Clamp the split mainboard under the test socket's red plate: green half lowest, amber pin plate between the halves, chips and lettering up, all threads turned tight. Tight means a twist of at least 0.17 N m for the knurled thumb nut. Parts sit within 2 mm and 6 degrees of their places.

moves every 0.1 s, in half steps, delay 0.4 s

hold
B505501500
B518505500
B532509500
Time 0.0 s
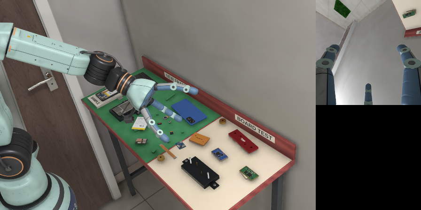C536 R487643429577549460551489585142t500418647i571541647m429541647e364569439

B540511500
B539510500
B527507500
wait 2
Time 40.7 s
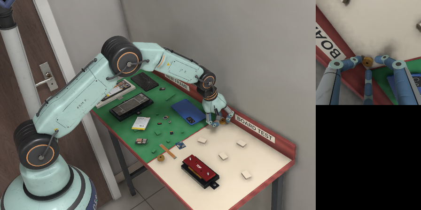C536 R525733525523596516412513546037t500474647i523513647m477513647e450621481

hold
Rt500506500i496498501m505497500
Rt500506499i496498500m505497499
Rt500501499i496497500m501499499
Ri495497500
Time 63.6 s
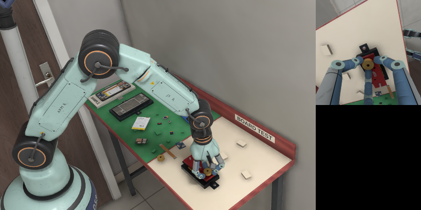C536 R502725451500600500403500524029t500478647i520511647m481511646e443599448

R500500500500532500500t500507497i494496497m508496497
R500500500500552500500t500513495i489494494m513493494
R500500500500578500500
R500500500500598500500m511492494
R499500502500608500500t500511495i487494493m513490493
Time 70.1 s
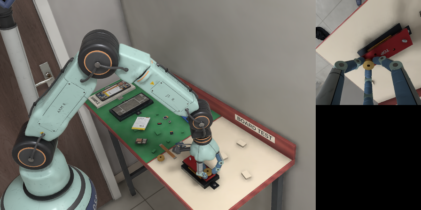C536 R502725451500600500555500583023t500482647i517510647m482510647e443599448

R500498500500598500500
R500498500500602500500
R500498500500600500500
R501498498500600500500i483494491m515489491
R501498498500602500500
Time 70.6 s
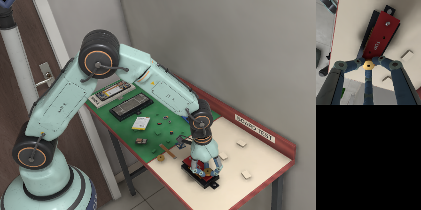C536 R502726451500600500596500526021t500483646i517508646m484510646e443599449

R499498497500600500500
R499498497500600500500
R499498497500600500500
R499498497500598500500
R497498496500600500500
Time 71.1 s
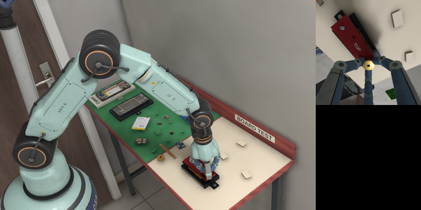C536 R502726452500600500578500437021t500483646i517509646m484509646e443599449

R496498498500600500500
R496498498500598500500
R496498498500600500500
R496498498500600500500
R496498498500600500500
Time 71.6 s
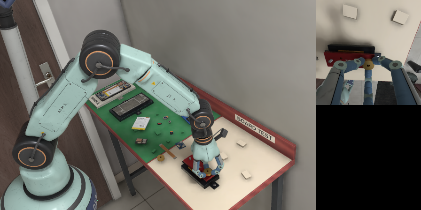C536 R502726452500600500494500400021t500482646i517509646m483509646e443599448

R496498498500596500500
R497498501499584502500
R497498501499568502500i484495492m516491491
R497498501500540500500
hold
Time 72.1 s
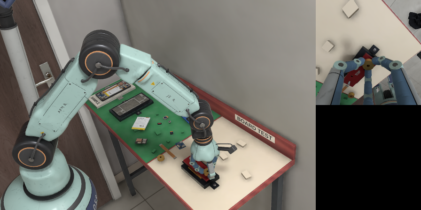C536 R502726451500600501416501446021t500482646i516508645m483509646e443599448

hold
R497498501499494502500t500510496i488495495m512493494
R497498501499486502500t500503498i496498498m504498498
R497498501500466500500t500499500i501501500m499501500
R497498501500446500500t500497500i503502500m497502500
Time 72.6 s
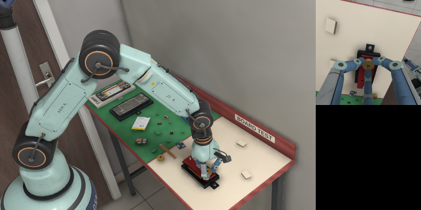C536 R502726451500600500403500476021t500482646i516509646m483509646e443599448

R497500501500420500500
R497500501500400500500
R500500500500394500500i500500499
R501500498500390500500i499500500
R500500500500390500500t500499500
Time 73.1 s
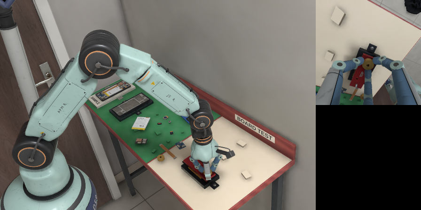C536 R502725451500600500421500439027t500478647i519510646m481510646e443599448

R500500500500392500500
R500500500500390500500i501500500
R500500500500390500500
R500500500500390500500
R500500500500390500500
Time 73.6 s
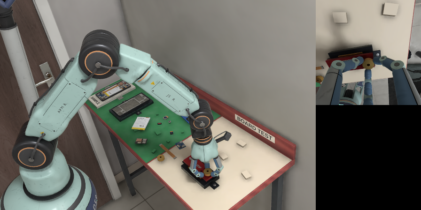C536 R502725451500600500510500401028t500478646i518511646m480511646e443599449

R500500500500390500500m500501500
R500500500500390500500t500499500i501501501
R500500500500392500500
R500500500500392500500
R500500500500392500500
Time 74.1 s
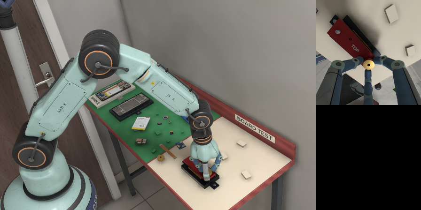C536 R502725451500600500591500459029t500478646i520511646m480511646e443599449

R500500500500394500500
R500500500500412500500
R500500500498436499500t500505500i495497500m504498500
R500500500498460499500
R500500500500480500500t500505500m504498500
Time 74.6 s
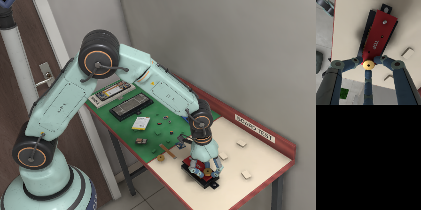C536 R502725451500600500583500556031t500477646i520512647m480511646e443599448

R500500500499496502500t500505500i499500500m500501500
R500500500499512502500t500503499i495497498m505498498
R500500500500532500500t500507496i489493494m511494494
R500500500501552498500t500511494i483490490m517490491
R500500500500578500500t500512494i482490490m517490491
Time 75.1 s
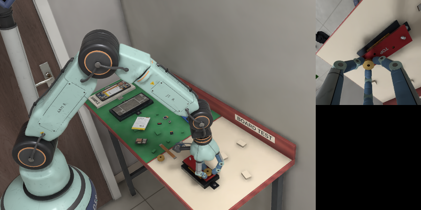C536 R502725451500600500559500580024t500482647i517510647m481510647e443599449

R500498500500600500500m516490492
R500498500500608500500
R500498500500610500500m515491492
R500498500500610500500i482491491
R500498500501610498500
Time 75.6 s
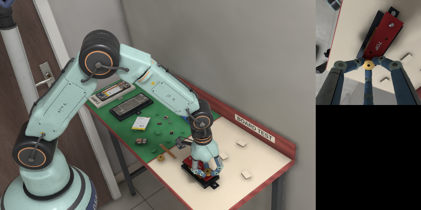C536 R502726451500600500594500533021t500482646i517509646m484510646e443599449

R500498500501610498500
R498498499500610500500
R498500499500610500500
R500500500500612500500
R498498499500610500500
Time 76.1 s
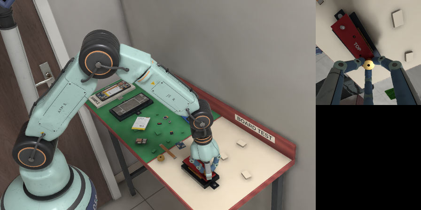C536 R502726451500600500576500435021t500482646i517509647m484509646e443599449

R499498497500608500500
R499500497500610500500
R498500499500610500500
R498498499500608500500i482493491
R498498499500606500500
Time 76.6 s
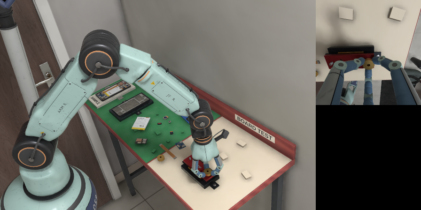C536 R502726452500600500483500401021t500482646i517508647m484509646e443599449

R498500499500592500500
R498498499500570500500
R498498499500540500500
hold
hold
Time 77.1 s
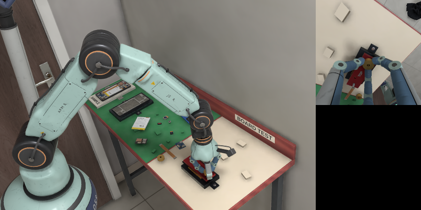C536 R502726452500600500409500460021t500482646i516509647m483509646e443599449

hold
Rt500507497i491496496m508496497
Rt500499500i499500500m501500500
Rt500498500i502501500m498501500
Rt500496500i503502500m497502500
Rt500494499i507504499m494504499
Rt500494500i506504500m495504500
Rt500496500i504503500m497502500
hold
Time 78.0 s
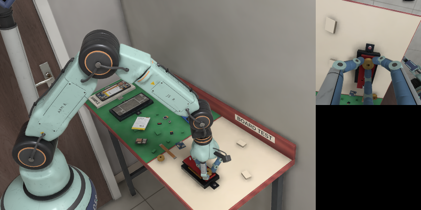C536 R502725451500600500403500476025t500479647i518510647m481510647e443599448

R500498500500494500500
R500492500500484500500
R500484500500468500500
R500476500500446500500
R496472505500426500500
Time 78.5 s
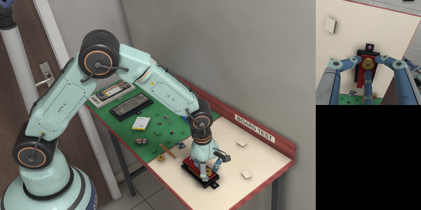C536 R502725451500600500403500475038t500473646i523513647m477513646e443599448

R486474511500410500500
R474482521500400500500
R465492530500398500500
R454498540500398500500
R443500548500400500500
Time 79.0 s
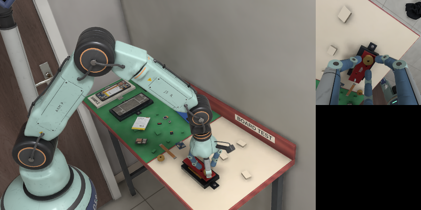C536 R501720452500600500425500433038t500473646i523513647m477513646e439595449

R436500553499400502500
R430500557499398502500
R429502559502398501500
R429504559502398501500
R433512554499400502500
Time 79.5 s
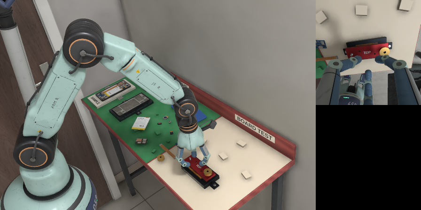C536 R488718462500600500512500401038t500473646i523513647m477513646e432589454

R439522552500398500500
R447530545502406501500
R456532536501418503500
R470526525499436502500
R480518517500458500500
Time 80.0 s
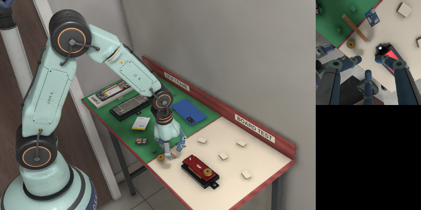C536 R469720477501600499589499454038t500473646i523513647m477513646e425585460

R489510508502478501500
hold
R500500500
R500500500500500500500
hold
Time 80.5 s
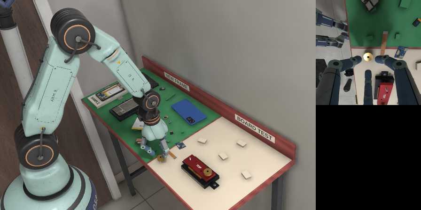C536 R460727485500600499599500513038t500473646i523513647m477513646e426587465

hold
R500506500
R502512501
R502518501
R500524500
R500524500
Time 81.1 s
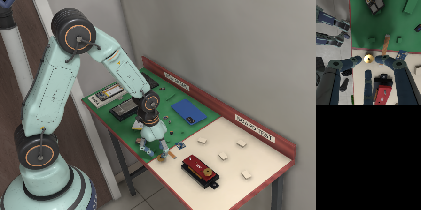C536 R460728485500600500599500515038t500473646i523513647m477513646e426587465

R502518501
R500514500
R500510500
R500506500
hold
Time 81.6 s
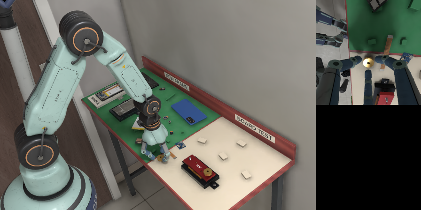C536 R460733485500600500599500515038t500473646i523513647m477513646e431591467

R500502500
Rt500505500i496497500m504498500
hold
Ri495497500m504498500
Rt500505500i495498500m504498500
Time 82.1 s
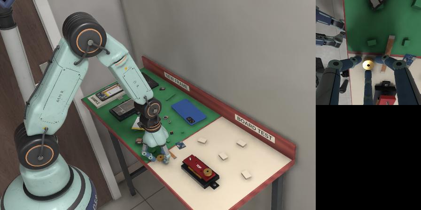C536 R460735485500600500599500515038t500473646i523513647m477513646e432592468

Ri495498500m504498500
Rt500505500i495498500m502499500
Rt500505500i499500500m500501500
Rt500503499i495497498m505497498
Rt500506497i490494495m510494495
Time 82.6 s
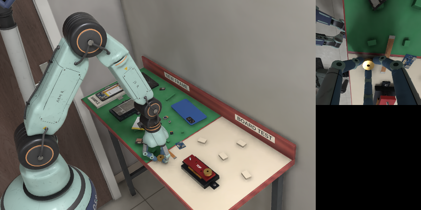C536 R460735485500600500599500515025t500480646i518510647m481510647e432592468

Rm511494495
Rt500506497m509495496
Rm509495496
hold
Ri490494495
Rt500507497
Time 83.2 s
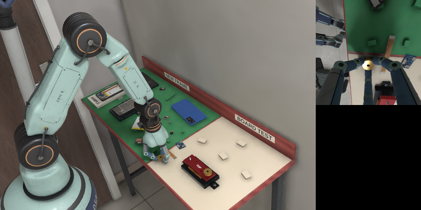C536 R460735485500600500599500515022t500482647i516509647m483510646e432592468

Rm510494496
R500496500
R500494500t500508496m510494495
R500488500500498500500i489494494
R500482500500492500500m511494495
R501476498501478498500i489493494
R504470497500460500500
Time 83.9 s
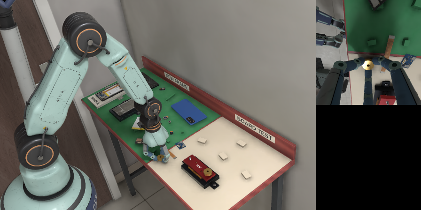C536 R460734485500600500599500515022t500482646i516509647m483510647e431592468

R509466495500438500500t500509496
R517462493500420500500i488493494m512493494
R526464488500410500500
R532470485500406500500
R538476481500406500500
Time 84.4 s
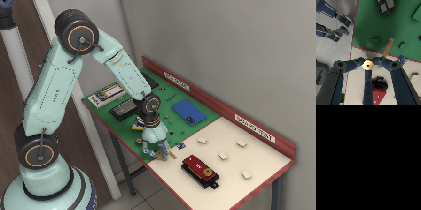C536 R461727485500600500590500544021t500482646i516509646m483510646e427587465

R545480477498404499500
R550488475498404499500
R555492474500402500500
R553496473500404500500
R545500475498404499500
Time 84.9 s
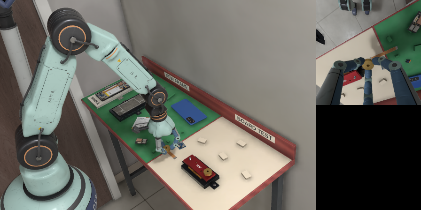C536 R470719480500600500524500597021t500482646i516509646m483509646e425585460

R538502481498404499500
R532502485500404500500
R526504488501404498500
R518508491501406498500
R510512494498416499500
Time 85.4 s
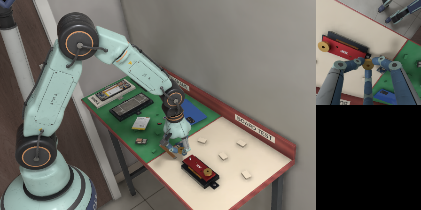C536 R484718474499600500438500578021t500482646i516509646m483509646e431589458

R505514498498428499500
R502512501501450498500i489492494
R500508500501470498500
R498504499500486500500
hold
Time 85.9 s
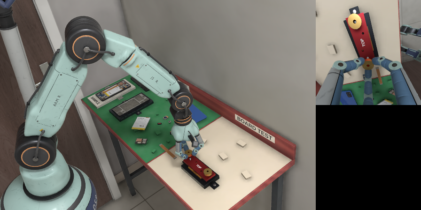C536 R488721472500600500400500508021t500482646i516509646m483509646e435592458

hold
R500500500500500500500
R501502498
R501504498
R500506500
R499506502
R500506500
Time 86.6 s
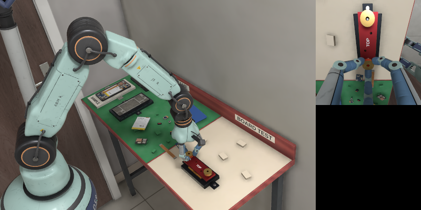C536 R488722472500600500400500493021t500482646i516509646m483509646e435592458

R500508500
R500508500
hold
hold
R500500500500524500500t500512495i487492493m513492494
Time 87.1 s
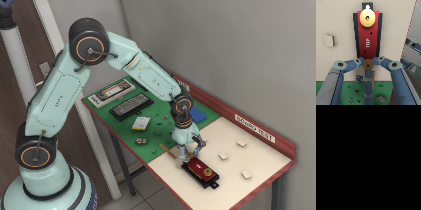C536 R488724471500600500400500494021t500482646i516509646m483509646e436593458

R500500500500552500500t500513494i485491492m514491492
R500500500500578500500
R500502500500600500500m514490492
R500502500500608500500
R500500500500608500500
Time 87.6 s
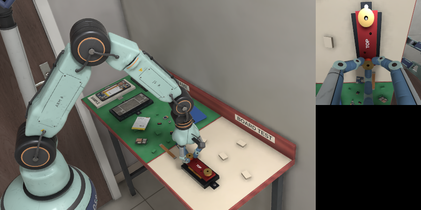C536 R488725472500600500400500506021t500482646i516508646m483509646e437594458

R500500500500610500500
R500500500500610500500
R500500500500612500500
R501500498500610500500
R501500498500610500500
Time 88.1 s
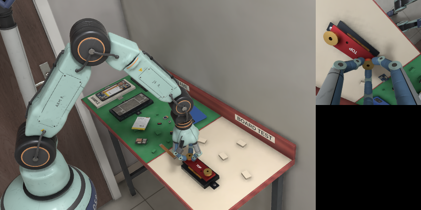C536 R488725472500600500447500585021t500482646i516509646m483509646e437594458

R501500498500608500500
R500502500500608500500
R500502500500610500500
R499500497500610500500
R499500497500610500500
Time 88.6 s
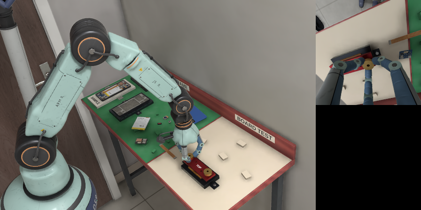C536 R488725472500600500547500588021t500482646i516509646m484510646e437594458

R498500499500608500500
R498500499500610500500
R498502499500612500500
R498502499500608500500i484491491m513489492
R498500499500610500500
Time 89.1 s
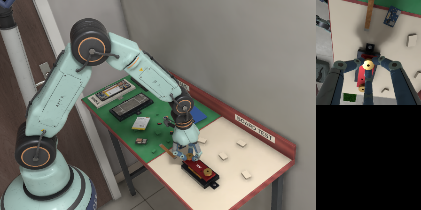C536 R488725472500600499600500505021t500482646i516509646m484510646e437594458

R498500499500612500500
R498500499500610500500
R498500499500612500500
R498500499500610500500
R497502501500610500500
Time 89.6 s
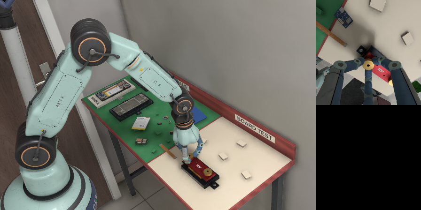C536 R488725472500600500555500416021t500482646i516509646m483509646e437594458

R499500502500610500500
R499500502500606500500
R499500502500594500500
R499500502500572500500
R499500502500540500500
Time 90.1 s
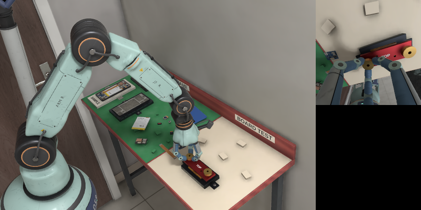C536 R488725472500600500455500411021t500482646i516509646m483509646e437594458

hold
R499500502500502500500
hold
hold
R499500502500492500500t500510496i489492494m510492495
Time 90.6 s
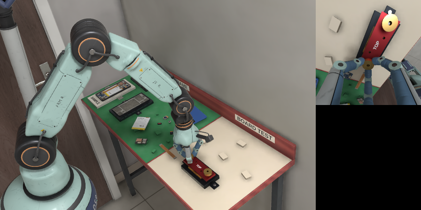C536 R488725472500600500410500455021t500482646i516509646m483509646e437594458

R499500502500484500500t500503498i496497498m503497498
R499500502500468500500t500499500i501500500m499501500
R499502502500446500500t500497500i503502500m497502500
R500502500500420500500
R500500500500400500500
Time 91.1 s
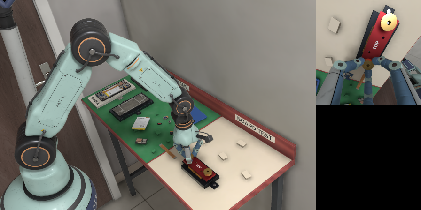C536 R488725472500600500412500453021t500481646i516509646m483509646e437594458

R502500501500392500500
R500500500500392500500i501500500
R500500500500392500500t500499500i501501500
R500500500500392500500
R500500500500392500500m500501500
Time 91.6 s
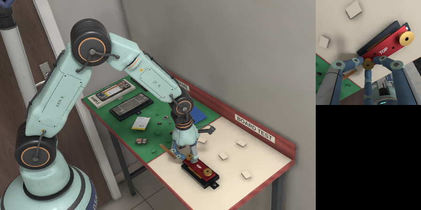C536 R488725472500600500461500408028t500478646i519511647m480511646e437594458

R500500500500392500500
R500500500500392500500
R500500500500390500500
R500500500500390500500
R500500500500392500500
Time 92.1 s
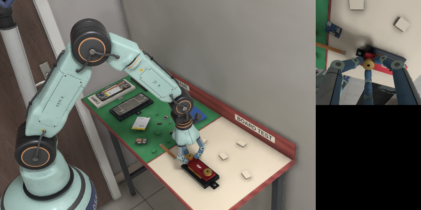C536 R488725472500600500559500419030t500477646i520512647m480511646e437594458

R500500500500392500500
R500500500500392500500
R500500500500392500500
R500500500500392500500
R500498500500392500500
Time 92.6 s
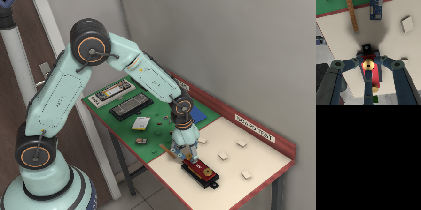C536 R488725472500600500600500510030t500477646i520512647m480512646e437594458

R500498500498392499500
R500500500498390499500
R500500500500392500500
R502500501500392500500
R502500501500390500500
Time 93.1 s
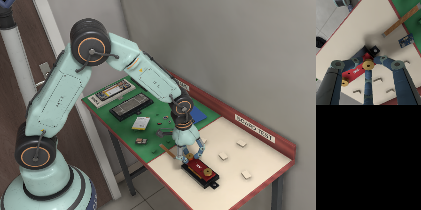C536 R488725472500600500543500590030t500477646i520512647m480512646e437594458

R500500500500390500500
R498500499500392500500
R500500500498392499500
R500500500498396499500
R500500500500414500500
